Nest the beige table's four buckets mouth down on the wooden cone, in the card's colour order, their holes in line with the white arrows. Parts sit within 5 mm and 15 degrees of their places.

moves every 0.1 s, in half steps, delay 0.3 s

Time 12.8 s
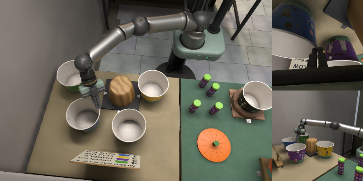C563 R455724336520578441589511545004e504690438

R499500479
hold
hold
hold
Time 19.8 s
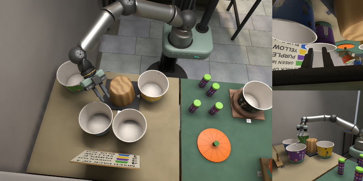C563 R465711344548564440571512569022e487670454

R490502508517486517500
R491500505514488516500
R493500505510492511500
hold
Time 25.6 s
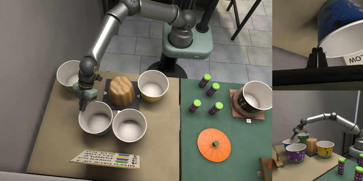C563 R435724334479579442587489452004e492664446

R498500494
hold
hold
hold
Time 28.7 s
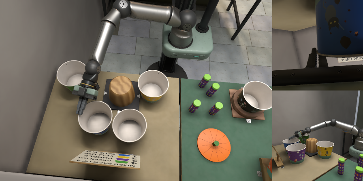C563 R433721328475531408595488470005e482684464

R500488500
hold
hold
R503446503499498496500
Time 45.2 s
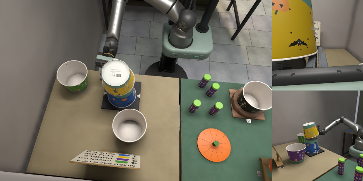C563 R459710369486493401402486514005e492675505

R502540499
R502554499e487518481
R500558500e488510477
R502556499e487520481
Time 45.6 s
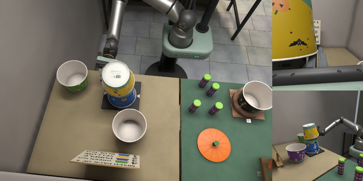C563 R459713369486493401402486514005e491676505

R502550499e488528489
R501540497
R502526499
R500516500500500500510
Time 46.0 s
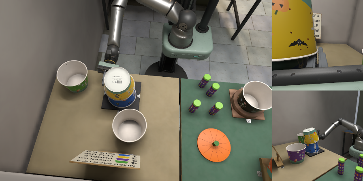C563 R460726369486493401402486514005e488681501

R500508500500500500509
hold
hold
hold
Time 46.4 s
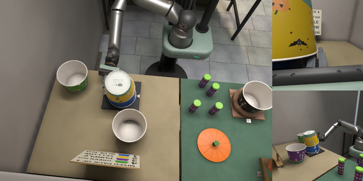C563 R460731369486493401402486514014e487686500

R499504498504496501500
R499510498510492503500
R498516501517488507500
R495522504522486509500
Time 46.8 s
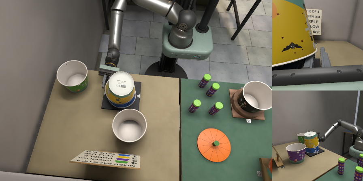C563 R460732369487494401402486514014e487686500

R495524504525486510500
R495526504525486510500
R495526504526486512500
R496526506526486512500
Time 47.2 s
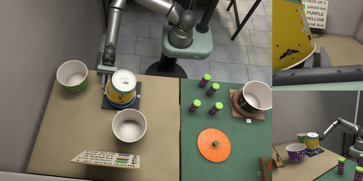C563 R459736369496507400402480502014e487679496

R496524506526486512500e506468470
R495524504524486515500e505480477
R495524504522488513500e505482477
R497518503519490510500e504486482
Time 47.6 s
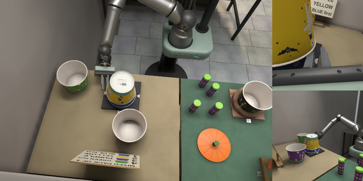C563 R458741370505526404405472487014e489669488

R493512505511494507500e501494491
R490506508505498502500e498502501
R488496513e500504513
R485486518e504502522
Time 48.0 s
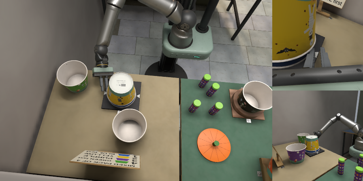C563 R457746371510541409410466474014e490665483

R486472526e512486521
R492454532499500498500
R501432534500502494500
R507414531500504489500
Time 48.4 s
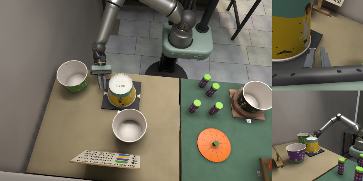C563 R454744374511542410410466473014e490666485

R513404529502506489500
R514398527502506487500e558434520
R518396526502506487500
R516404526502506487500
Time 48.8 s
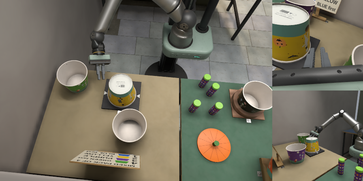C563 R455728382511542410407471476014e498654489

R513424519500504489500
R507452513500502494500
R502476506
hold
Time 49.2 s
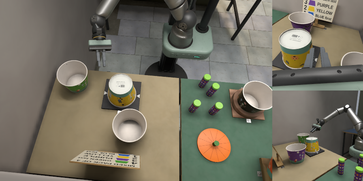C563 R458706387510543410404481480014e512639492

R500500500
hold
R500500500500500500509
R502502495498500507500
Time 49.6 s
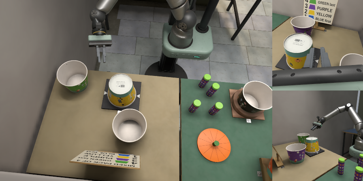C563 R459701389511543410403483480014e516636492

R506502487497500516500
R511502477498502530500
R516502467498502543500e512494511
R520504461499502551500e506500517
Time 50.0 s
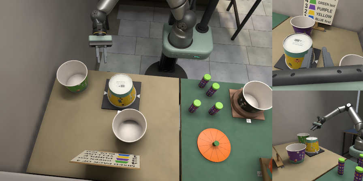C563 R459701388509542410404479481023e516636492

R521506458501502557500e494516530
R523506458506502557500e477538542
R523504458510502558500
R521504458513502559500
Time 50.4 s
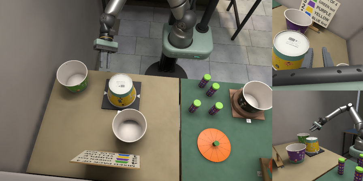C563 R463702380493542409417447482023e518635495

R522504460514504559500
R522504460518504555500
R521504458521504554500
R523504458526504555500
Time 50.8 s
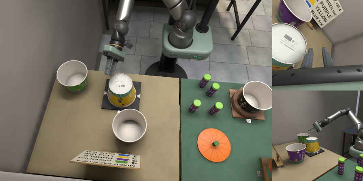C563 R468703371473541413448418477023e509647504

R522504460528504554500
R524506460531504551500e520444406
R522506460534504547500e533440397
R525506462538504546500e546440390
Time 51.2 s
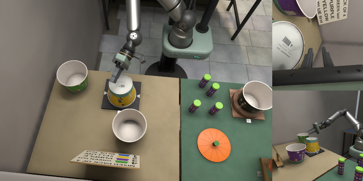C563 R473704361454540421485409462023e503650495

R525504462539506545500
R523504462541506543500
R525504463544506540500
R525506463547506536500
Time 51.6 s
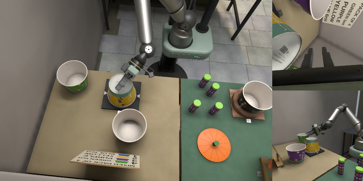C563 R479705353437539433516422439023e509638473

R526510461548504534500
R524514466546504528500
R522518471542504523500
R515516478531504516500
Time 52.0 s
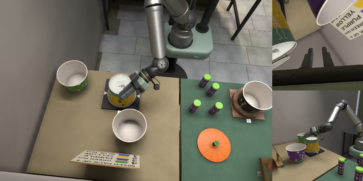C563 R484706344422538449532455417023e519632450

R510514486520502510500
hold
R501502497503500501500
hold
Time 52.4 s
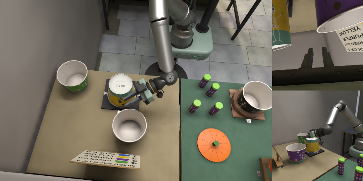C563 R488710338415537462535485407023e522636434

hold
R495506498
R490514495499500503500
R483524489498502505500
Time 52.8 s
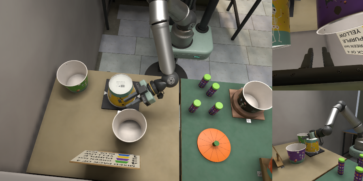C563 R488710338415537463535489407023e522637432

R480532486498502505500
R482538485498500505500e470542475
R485538488498500505496e461548480
R491532493498500505500e473538484
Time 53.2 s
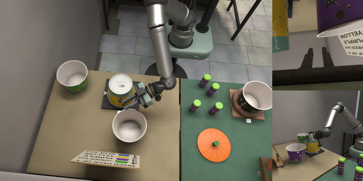C563 R486714336414535464534488407023e520640429

R496522495499500503496
R499510498
R500502500500500500496
hold
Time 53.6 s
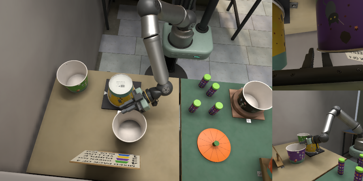C563 R483722334412531463535488407014e514649424

R500500500500500500497
hold
R500500500500500500497
hold
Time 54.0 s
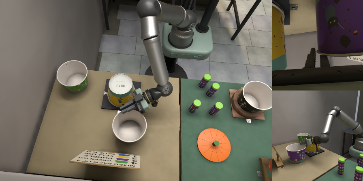C563 R483723333412531463535488407005e513650424

hold
R500498500
R500490500
R498476501501498502505
R496452501503494503500
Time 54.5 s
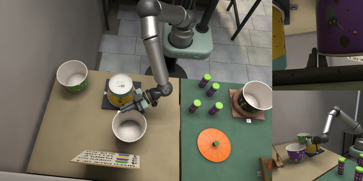C563 R483723333412531463535488407004e513650424

R496430499508488506500
R494408496517476513500
R493396492526466520505
R497388491532460525500e556430567
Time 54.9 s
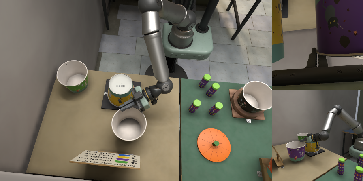C563 R482715333413530461538491408004e515646427

R502388487536458530500e565434564
R510398486536456536500e564444554
R517414488536454540500e559456547
R524434489534454543500e551466541
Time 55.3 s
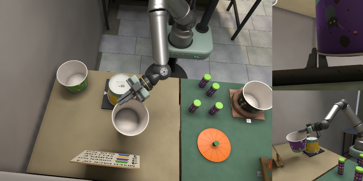C563 R481691332421527445560518422004e524632440

R530452494531456546500
R535468498530456549500
R540480505526456550500
R543490512522456551500
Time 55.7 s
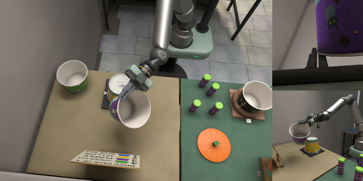C563 R486674329436522426570556456004e537622451

R545496518521456552500
R545502524517458553500
R543508531514458557500
R541508538510458558500
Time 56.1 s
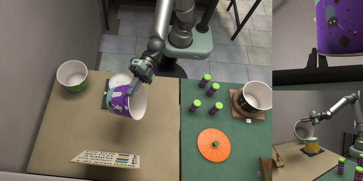C563 R495670331456517412550586491004e541619459

R539508545506458557500e436534576
R533512552501458557500e423548582
R526514556497460558500e420560586
R523518558493460558500e413576588
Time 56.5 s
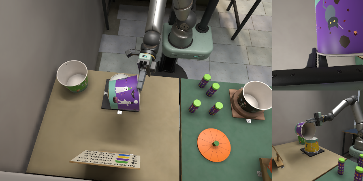C563 R505672339479512403508599511004e536620471

R515524560490462556500e408596588
R504530558487464553500e414606579
R500532553486466550500e445578555
R493538551482468551500e473544533
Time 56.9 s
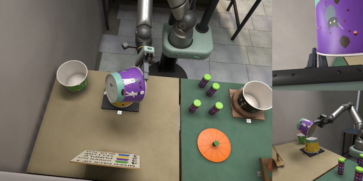C563 R510676351505507400461592504004e519632490

R490542555478466552500e483528517
R481544555476466551500e476534511
R476546551473466550500
R471548544470466547500e464542487
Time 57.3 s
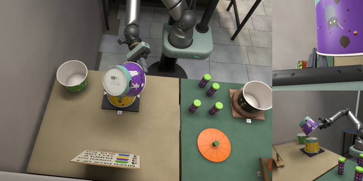C563 R509683364528501404430568480004e507649503

R470552540470466542500
R472558535475470530500
R477562530479476518500
R486554520486482509500
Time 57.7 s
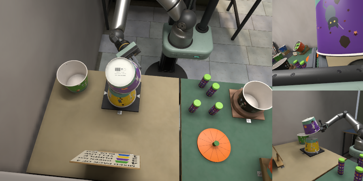C563 R504694375552496415420532450004e501657503

R494540513495488504500
R498522507
R499508503
hold
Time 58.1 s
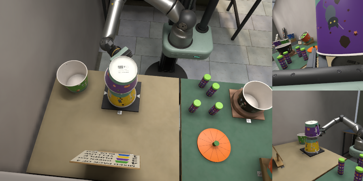C563 R499706381566493426427514433004e492671500

hold
R499508498e497498492
R499522498e497496484
R499540498e492502477
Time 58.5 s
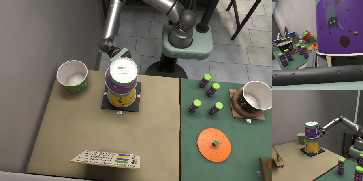C563 R499708382567493426428514432004e491673500

R500554500
R499560498
R499558498e485526482
R499548498e489510476
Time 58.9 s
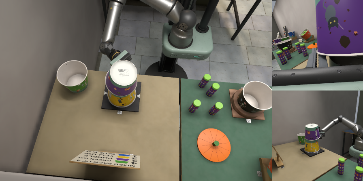C563 R499715381567493426428514433004e490672497

R499538498e491510480
R499528498
R499518498500500500510
R500508500500500500509
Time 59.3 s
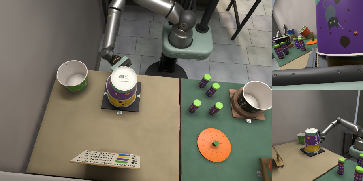C563 R499726381567493426428514432004e487678493

hold
hold
hold
R501504502504504501500
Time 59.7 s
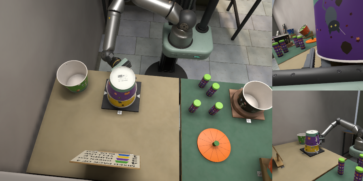C563 R499730381567493426428514432013e486680492

R501510502510508503500
R501516504517510505500
R501522504523514505500
R502524506525514506500
